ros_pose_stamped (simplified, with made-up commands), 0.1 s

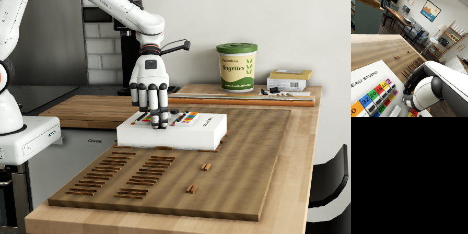R 574 38 100, 0 0 -100, 24 -97 0, 21, tips 21 47 177, 34 89 178, 9 90 179, -14 57 94, -31 55 84. Base. Camera 1033 -1577 544, -24 94 -25, 97 24 -4
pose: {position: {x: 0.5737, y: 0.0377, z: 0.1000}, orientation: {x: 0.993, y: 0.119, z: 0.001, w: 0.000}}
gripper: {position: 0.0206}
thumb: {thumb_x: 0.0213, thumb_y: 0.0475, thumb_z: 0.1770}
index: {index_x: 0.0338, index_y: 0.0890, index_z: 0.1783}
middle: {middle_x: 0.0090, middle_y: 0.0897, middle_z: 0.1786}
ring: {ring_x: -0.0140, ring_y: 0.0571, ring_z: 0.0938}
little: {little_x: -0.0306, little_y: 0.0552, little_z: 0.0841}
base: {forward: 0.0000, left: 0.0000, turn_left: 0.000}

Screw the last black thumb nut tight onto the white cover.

pose: {position: {x: 0.5736, y: 0.0365, z: 0.0983}, orientation: {x: 0.993, y: 0.119, z: 0.001, w: 0.001}}
gripper: {position: 0.0028}
thumb: {thumb_x: 0.0233, thumb_y: 0.0655, thumb_z: 0.1700}
index: {index_x: 0.0318, index_y: 0.0750, index_z: 0.1743}
middle: {middle_x: 0.0080, middle_y: 0.0777, middle_z: 0.1736}
ring: {ring_x: -0.0139, ring_y: 0.0571, ring_z: 0.0898}
little: {little_x: -0.0296, little_y: 0.0562, little_z: 0.0801}
base: {forward: 0.0001, left: -0.0001, turn_left: 0.000}
